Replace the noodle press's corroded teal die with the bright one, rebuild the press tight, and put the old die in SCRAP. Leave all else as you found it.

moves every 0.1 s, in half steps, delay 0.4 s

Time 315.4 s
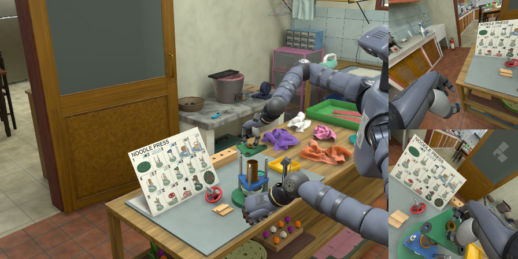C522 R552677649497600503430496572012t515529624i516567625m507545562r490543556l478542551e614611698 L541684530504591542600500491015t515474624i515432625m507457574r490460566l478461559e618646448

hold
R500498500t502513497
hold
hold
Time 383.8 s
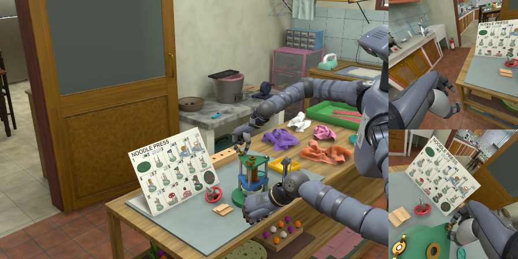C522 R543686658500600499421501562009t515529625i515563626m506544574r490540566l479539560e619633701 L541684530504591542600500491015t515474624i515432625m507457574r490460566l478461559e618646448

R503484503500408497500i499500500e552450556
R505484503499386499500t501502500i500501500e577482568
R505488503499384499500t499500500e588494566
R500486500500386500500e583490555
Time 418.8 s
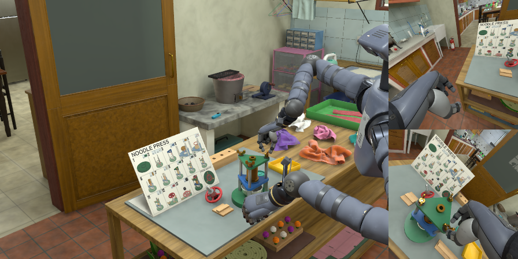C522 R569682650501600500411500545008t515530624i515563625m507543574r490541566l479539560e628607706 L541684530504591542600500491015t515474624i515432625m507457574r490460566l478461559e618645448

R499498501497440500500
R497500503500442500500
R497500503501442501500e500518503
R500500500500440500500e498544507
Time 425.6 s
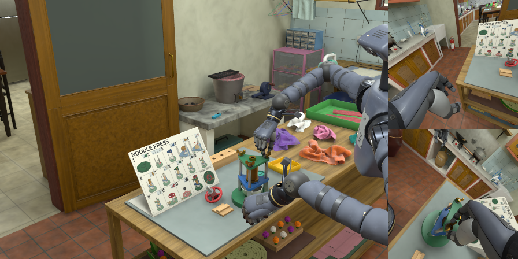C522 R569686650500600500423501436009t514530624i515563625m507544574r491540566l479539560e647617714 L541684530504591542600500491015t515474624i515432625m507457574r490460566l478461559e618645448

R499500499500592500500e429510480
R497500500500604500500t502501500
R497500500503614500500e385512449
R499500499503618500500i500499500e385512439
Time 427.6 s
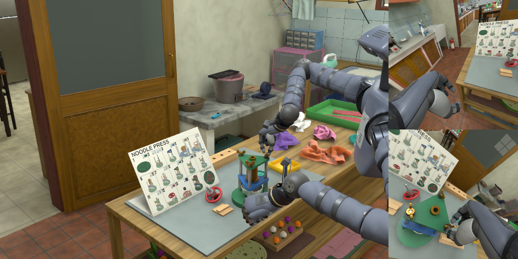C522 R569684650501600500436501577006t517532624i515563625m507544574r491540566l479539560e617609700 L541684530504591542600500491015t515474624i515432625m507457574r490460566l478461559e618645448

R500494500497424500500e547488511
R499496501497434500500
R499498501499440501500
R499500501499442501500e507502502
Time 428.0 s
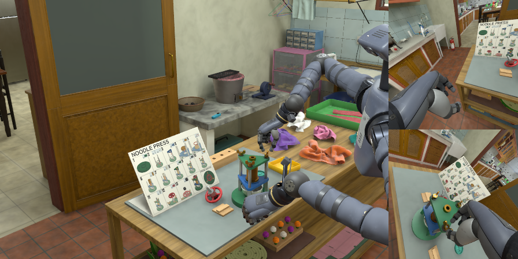C522 R569681650501600501400501505008t515531624i515563626m507544574r491540566l479539560e639607711 L541684530504591542600500491015t515474624i515432625m507457574r490460566l478461559e618645448

R499500501500442500500e502526506
R499500501500440500500e494542505
R500500500500438500500e487548503
R500500500499436501500e483552502
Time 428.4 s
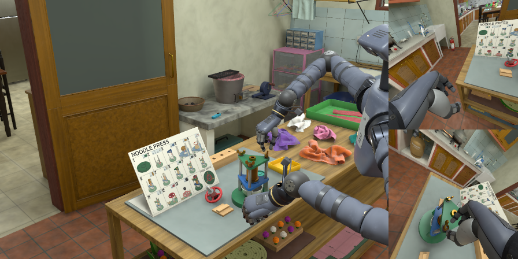C522 R569680650501600500411501454009t515530624i515563626m507544574r491540566l479539560e646605712 L541684530504591542600500491015t515474624i515432625m507457574r490460566l478461559e618645448

R500500500500420500500e463554495
R500502500500402500500
R500506497500390500500
R499510499499386501500e410510462
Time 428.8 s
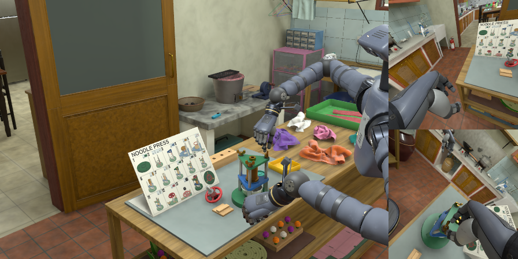C522 R569680650501600500440501420009t515530624i515563626m507544574r491540566l479539560e645613713 L541684530504591542600500491015t515474624i515432625m507457574r490460566l478461559e618645448

R499520499500420500500
R500528500501468501500
R501524501501528501500
R503512503501582499500e562498531
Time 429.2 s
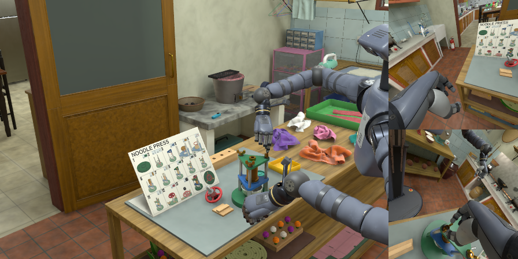C522 R569681650500600500507500400009t515530624i515563626m507544574r491540566l479539560e633622710 L541684530504591542600500491015t515474624i515432625m507457574r490460566l478461559e618645448

R503502503500604500500e580484536
R501498501501604501500
R501498499500596500500
R500498497499582501500i500499499
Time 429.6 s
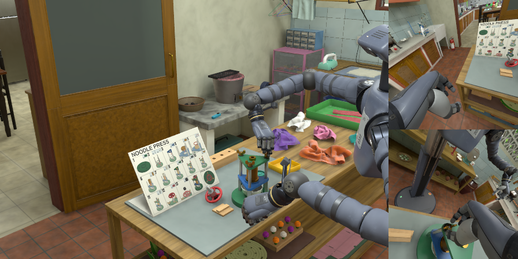C522 R569686650500600500532500405009t515530624i515563626m507544574r491540566l479539560e626624707 L541684530504591542600500491015t515474624i515432625m507457574r490460566l478461559e618645448

R499500499500572503500
R500500500500568500500t502501500
R500498500500566500500e514488504
R500498500500566500500t502502500i499499500
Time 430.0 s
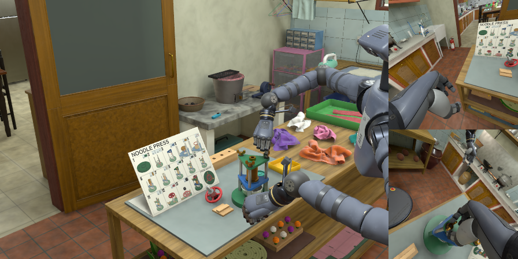C522 R569686650501600500458501409009t514530624i515564626m507544574r491540566l479539560e642621713 L541684530504591542600500491015t515474624i515432625m507457574r490460566l478461559e618645448

R500498500500564500500
R500500500500570500500e482504497
R500500500500580500500
R497500500500588500500
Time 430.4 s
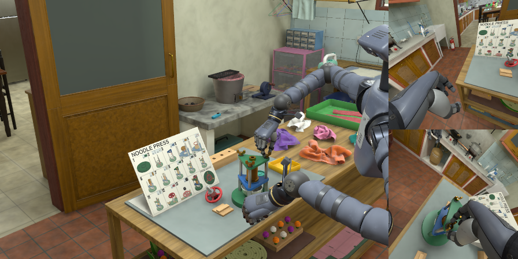C522 R569686650501600500418501443009t514530624i516564625m507544574r491540566l479539560e648619714 L541684530504591542600500491015t515474624i515432625m507457574r490460566l478461559e618645448

R497500500500598500500i500498499e415512474
R499500501501610501500
R499500501503616500500e386516444
R500500500501616499500e391508434
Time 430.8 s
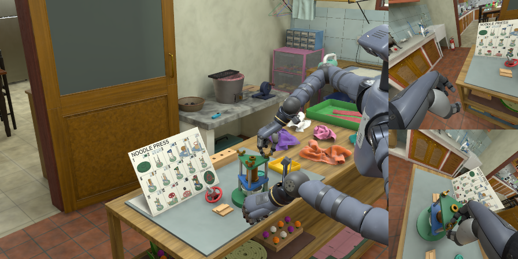C522 R569686650501600500400501493008t515531624i515564626m507544574r491540566l479539560e644620713 L541684530504591542600500491015t515474624i515432625m507457574r490460566l478461559e618645448

R501500499500616497500e402474432 Le499498499
R500500500500610497500e422468436
R500494500501536499500
R500488500501444499500i499499500e530470527
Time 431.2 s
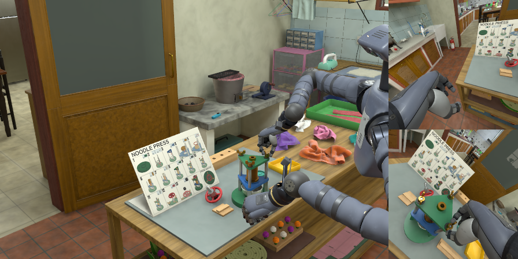C522 R569686650500600499426500567008t515530625i515563625m507544574r491540566l479539560e623623705 L541684530504591542600500491015t515474624i515432625m507457574r490460566l478461559e618645448

R503486503499396499500e568464552 Le503502503
R505486503499384499500i500501501e591474561
R504488502500384500500t500499500e610486563
R500486500499386501500t499499500e619490555
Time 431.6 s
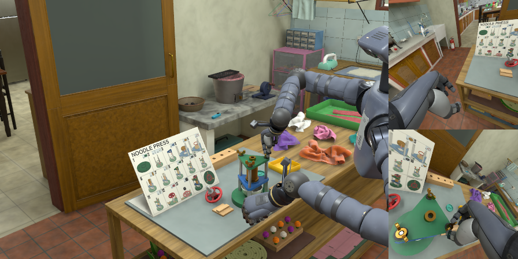C522 R569686650500600500479500598008t515530625i515563625m507544574r491540566l479539560e609619694 L540684530504591542600500491015t515474624i515432625m507457574r490460566l478461559e617645447

R499488499500396500500e606496545
R500488500499408501500e582498526
R501492501497414500500
R501496501497422500500
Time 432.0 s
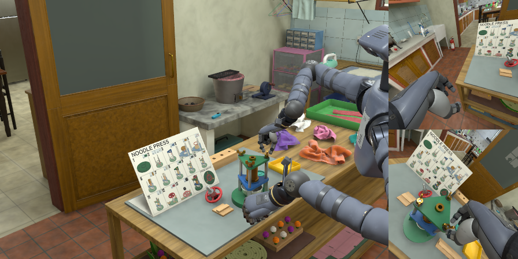C522 R569683650500600500414500551008t516531624i515563626m507544574r491540566l479539560e627613706 L541684531504591542600500491015t515474624i515432625m507457574r490460566l478461559e618646448

R499498501497430500500
R496498501499436501500
R496500501499436501500
R499500501500434500500e490524501
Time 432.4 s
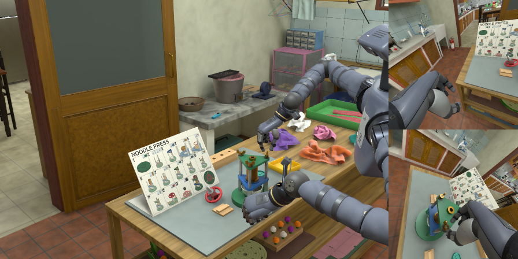C522 R569681650501600501402501481008t515530624i515564626m507544574r491540566l479539560e645612713 L541684530504591542600500491015t515474624i515432625m507457574r490460566l478461559e618645448

R500498500499434501500e483542499
R500500500499432501500e476546497
R500500500500416500500e454544490
R500502500500398500500
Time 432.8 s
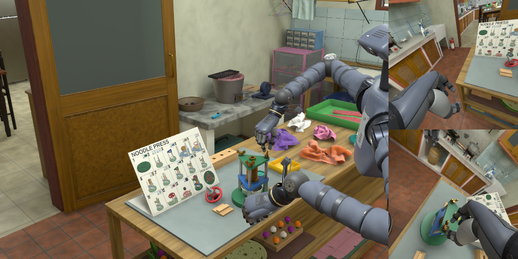C522 R569680650501600500424501435008t515530624i515564626m507544574r491540566l479539560e647611714 L541684530504591542600500491015t515474624i515432625m507457574r490460566l478461559e618645448

R499506499500388500500
R499512499500386500500e406512458
R499520499500418500500e433504466
R500528500
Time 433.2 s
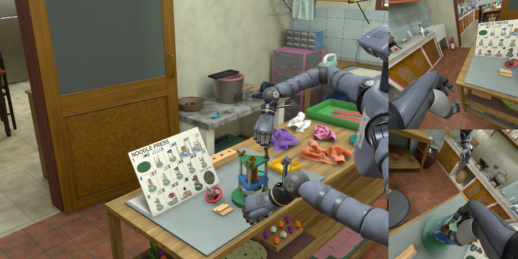C522 R569680650500600500470500405008t515530624i515564626m507544574r491540566l479539560e641621713 L541684530504591542600500491015t515474624i515432625m507457574r490460566l478461559e618646448

R503524503503528500500
R503512503503580500500
R503504503500606500500e585490539
R503500500499608501500
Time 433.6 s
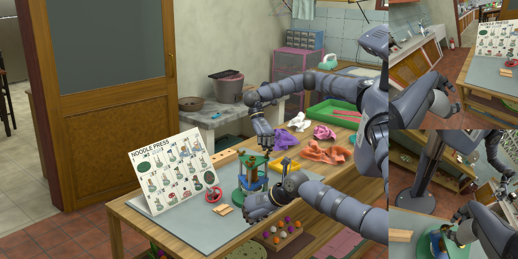C522 R569683650500600499544499410008t515530624i515564626m507544574r491540566l479539560e624624705 L541684530504591542600500491015t515474624i515432625m507457574r490460566l478461559e618645448

R501498499499598501500
R499498499500584500500t502500500i500499499
R499500499500574500500
R500500500500570503500
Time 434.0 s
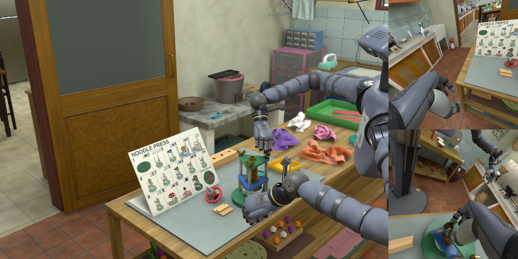C522 R569686650501600500498500400009t514530624i515564626m507544574r491540566l479539560e634625710 L541684530504591542600500491015t515474624i515432625m507457574r490460566l478461559e618646448

R503500500500570500500i499499500
R501500499500568500500t503502500e510514502 Le500498500
R500500500500568500500e506534500
R499500501500566500500
